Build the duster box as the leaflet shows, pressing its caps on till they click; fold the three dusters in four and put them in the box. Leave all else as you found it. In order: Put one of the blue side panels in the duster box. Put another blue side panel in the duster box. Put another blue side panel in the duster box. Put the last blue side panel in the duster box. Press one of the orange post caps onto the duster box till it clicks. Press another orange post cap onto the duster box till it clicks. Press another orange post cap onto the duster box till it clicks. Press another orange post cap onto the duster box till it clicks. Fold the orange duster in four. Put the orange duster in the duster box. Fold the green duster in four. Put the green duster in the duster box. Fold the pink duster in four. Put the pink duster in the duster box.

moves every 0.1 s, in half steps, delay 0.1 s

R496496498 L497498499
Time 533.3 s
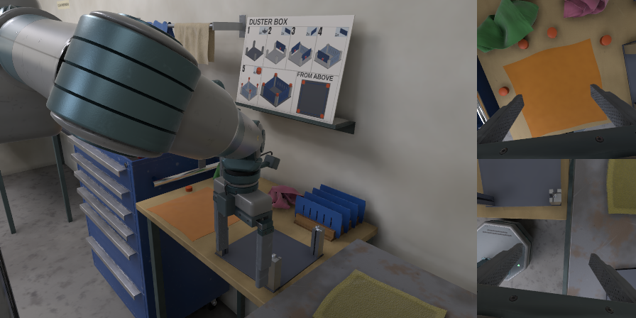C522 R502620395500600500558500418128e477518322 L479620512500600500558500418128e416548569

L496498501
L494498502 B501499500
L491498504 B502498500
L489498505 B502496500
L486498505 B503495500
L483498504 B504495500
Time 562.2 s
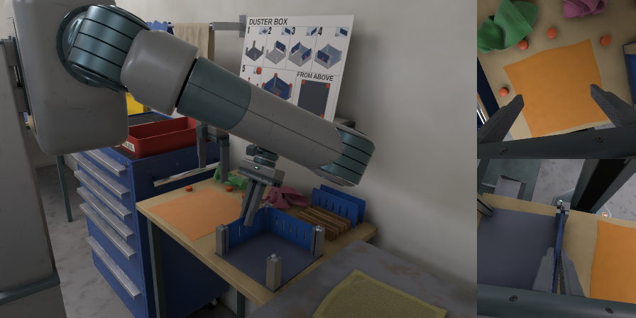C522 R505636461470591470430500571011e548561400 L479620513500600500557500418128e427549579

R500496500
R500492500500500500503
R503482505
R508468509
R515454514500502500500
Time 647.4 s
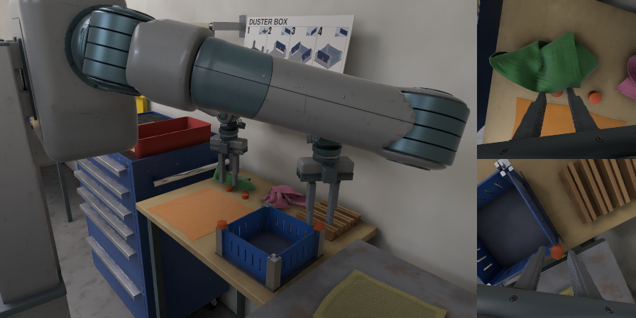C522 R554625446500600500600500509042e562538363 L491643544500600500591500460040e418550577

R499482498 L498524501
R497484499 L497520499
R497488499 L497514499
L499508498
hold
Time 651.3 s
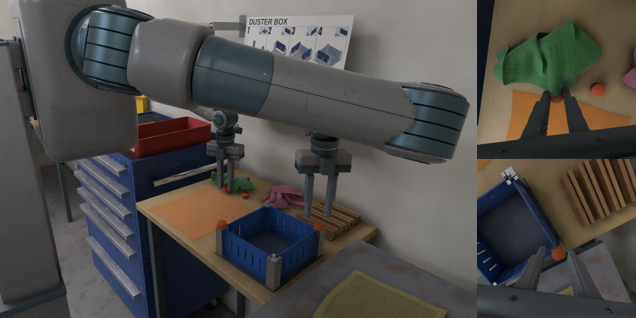C522 R552621449500600500600500509042e562536365 L488645538500600500591500460025e417552576

R446496591e505512606 L455440477
R441496598 L451442478
R442498600 L449450479500502500500
R442502600 L448462480500504500500
R441504598 L449472482500504500500
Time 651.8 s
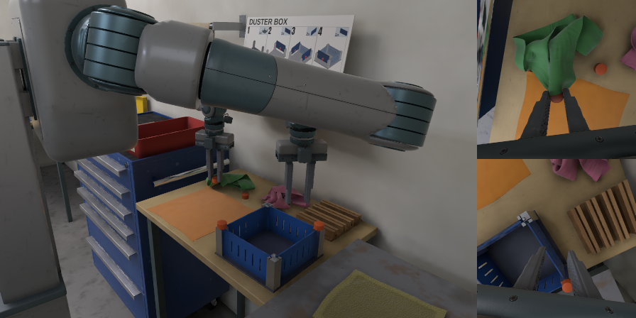C522 R541621469500600500600500509042e563539385 L479634534500600500591500459025e411547580

R440508599 L448478485498506501500
R440508599 L447480486498506501500
R441508601e469512614 L448482485500506500500
R442508600 L447482483500506500500
R441506598 L447482483500506500500
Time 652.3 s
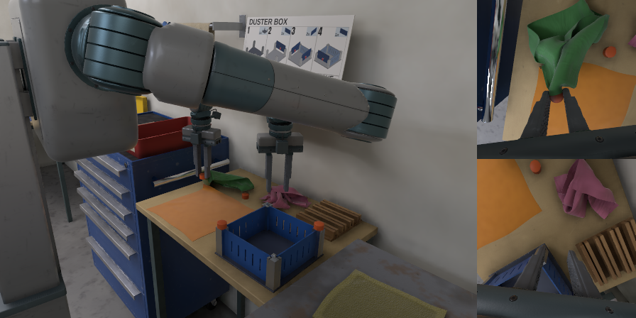C522 R529623490500600500600500509042e558543409 L468630531500600500590500456025e403544582

R441508598 L448482485500506500500
R441508598 L448482485
R443508597 L450482483501506502500
R446512591 L457484486
R450516583 L465486488
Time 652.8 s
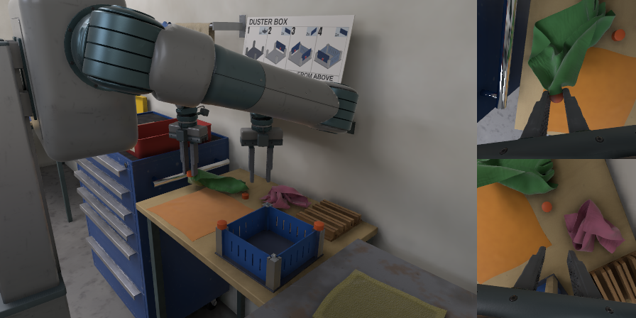C522 R517625511500600499600500509042e549546431 L457627528501600500588500452025e396543583

R458524570e448512572 L477490491498502501500
R465530558 L487494492e497490502
R471534549
R473534542
R479528534
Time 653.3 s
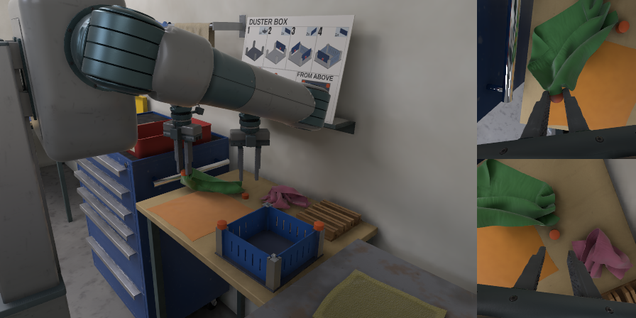C522 R509631525500600500600500509042e538548445 L454625527500600500587500451025e393541583

R484518523 L499498498
R492508513
hold
hold
hold
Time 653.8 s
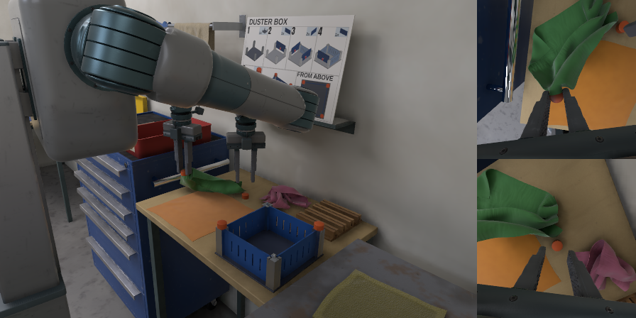C522 R507634530500600500600500509042e533551450 L453625527500600499587500451025e393541584

hold
hold
R499498496
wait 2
R499504496
R499514496
R501528497
R501540497
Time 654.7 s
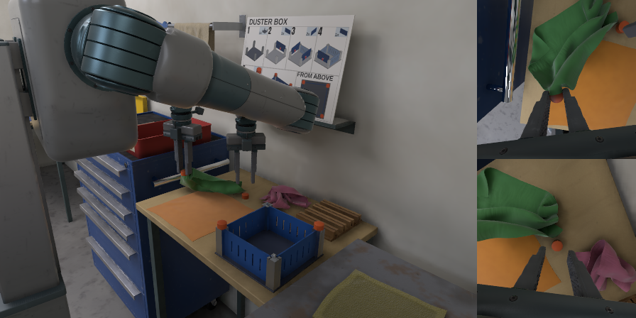C522 R507636530500600500600500509042e533552450 L453625527500600499587500451025e393541584

R502544496
R502544496500500500497
R499538496
R499532496
R498526497
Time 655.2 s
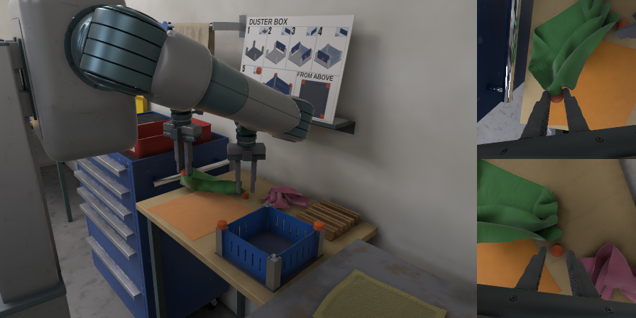C522 R507645529500600500600500509039e530557450 L453625527500600499587500451025e393541584

R499522498
R499516498
hold
R501502497
hold
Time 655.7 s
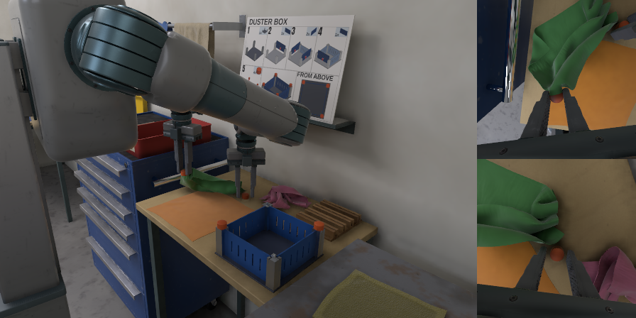C522 R507649529500600500600500509039e529559450 L453625527500600499587500451025e393541584

R501498497500500500497
hold
R499498498500500500491
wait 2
R499498496
R499498496502500499492
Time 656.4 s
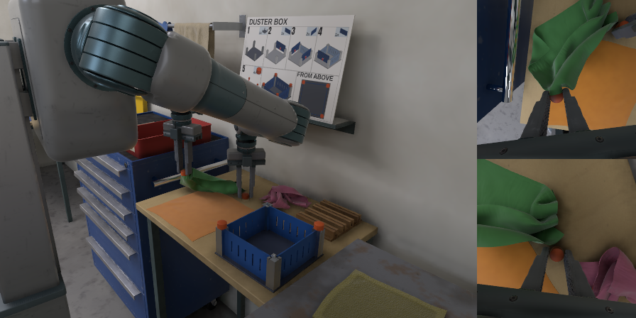C522 R507649530500600500600500509030e528559450 L453625527500600499587500451025e393541584

hold
R501498497500500500495
hold
R499498498500500500490
R499498498500500500490
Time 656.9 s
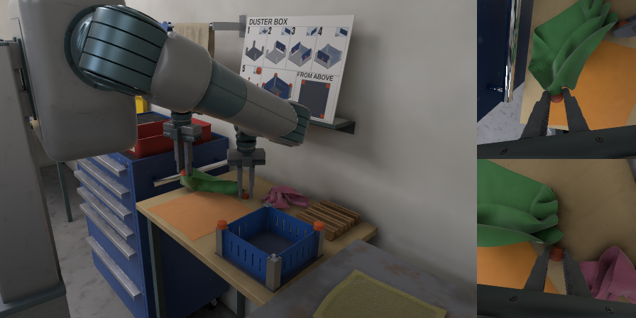C522 R507649529500600500600500509025e529559450 L453625527500600499587500451025e393541584

R498498497500500500490
hold
hold
hold
R501498497
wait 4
R499492496
R500484493
R499468491e513480498
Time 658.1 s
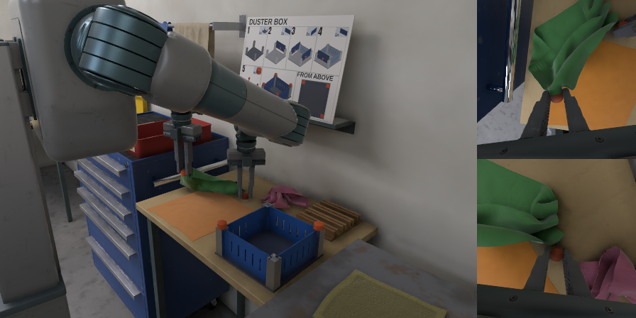C522 R507649529500600500600500509025e529559450 L453625527500600499587500451025e393541584

R499456488
R500444483 L501498497502502499500
R502436474500500500500 L500498500
R505434461 L503500508500508500500
R504440446 L504502517500512500500
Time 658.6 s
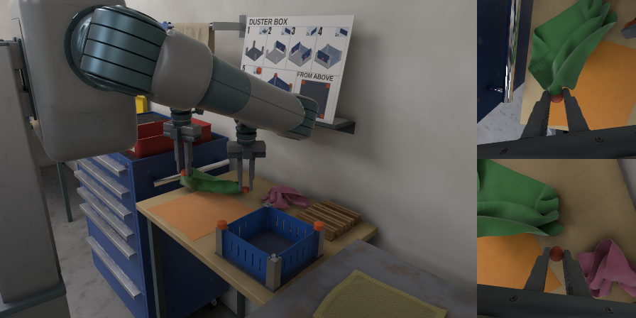C522 R507640527500600500600500509025e533554448 L454625527500600500587500450025e393541584

R510448426 L506506527500520500500
R511454410e557476434 L509508535500526500500
R515458398 L511510541502530499500
R516460392 L513510544502532499500
R516462389 L513510547502532499500
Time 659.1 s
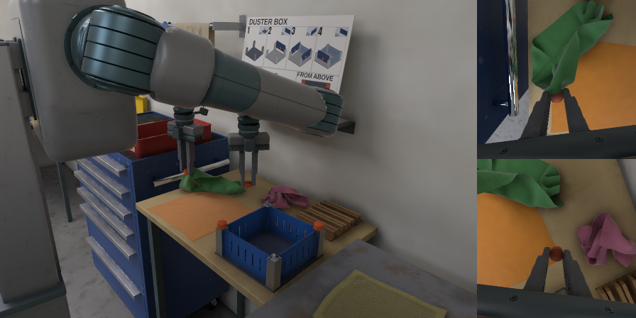C522 R509629512501600501600499509025e545549436 L455627533500600499579499438025e390539584

R516464389 L513510547503532501500
R516466389 L513512547503532501500
R516470389 L515512543500532500500
R515476388e536484407 L517514539500530500500
R514484386e532484405 L518514534500530500500
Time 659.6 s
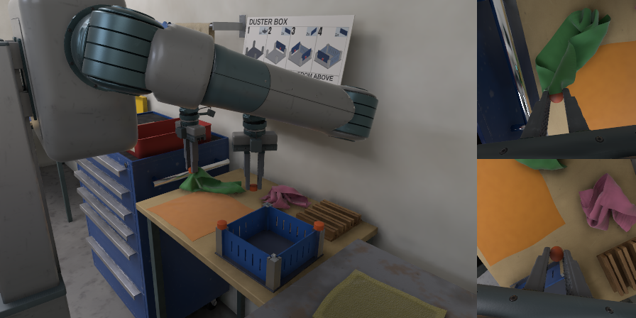C522 R513622490500600501600500509025e555546416 L458630543500600500562500422025e388537585

R513492384 L522514529502530499500
R510498384 L523514526502530499500
R509500382 L524514525502528499500
R509500382 L524514525500528500500
R510500384 L524516525500528500500
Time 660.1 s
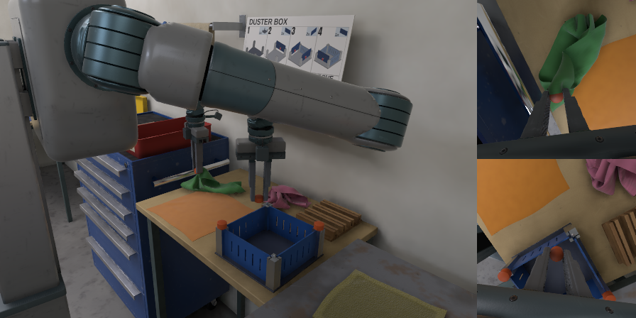C522 R516620466500600500600500509025e561544395 L463633550500600500544500410025e390537585

R510500384 L524516525502528499500
R510502384 L524516525502528499500
R510502384e495482382 L524514525502528499500
R509502385 L523514526500528500500
R508500388 L524516525500528500500
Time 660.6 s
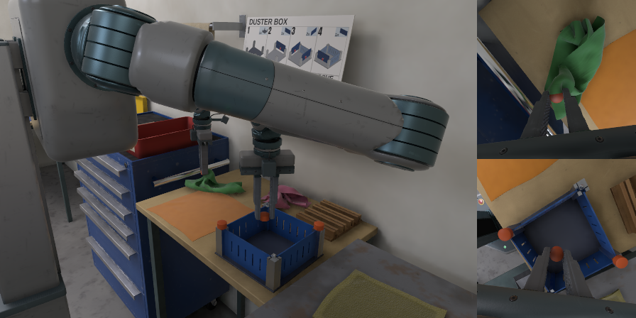C522 R518621442500600500600500509025e562542370 L468637556500600500524500403025e394537584

R508502398 L525518522500528500500
R508504412 L525518519502528499500
R507508432 L523520516502526499500
R505510448 L525520515502524499500
R506510462 L527522511500524500500
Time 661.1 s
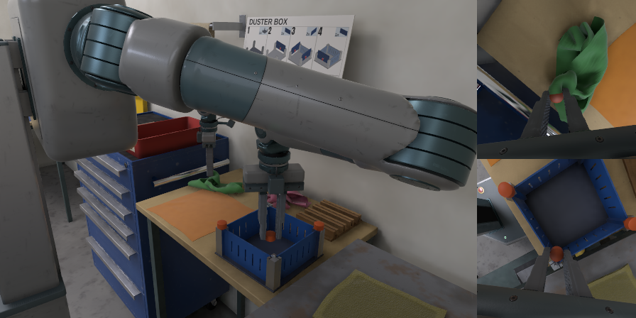C522 R520622422500600500600500509025e558539348 L473641561500600500504500400025e399538584

R504512471 L528522510500524500500
R503512476 L526520509500522500500
R503510479 L522518507502518499500
R501506484 L515512504502514499500
R499504488 L509508503502510499500
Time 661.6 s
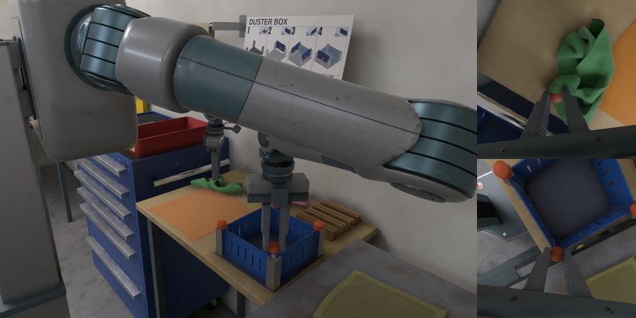C522 R521624416500600500600500509025e555538340 L479646563500600500488500401025e405541583

R498502494
hold
hold
L499498498
L499498498
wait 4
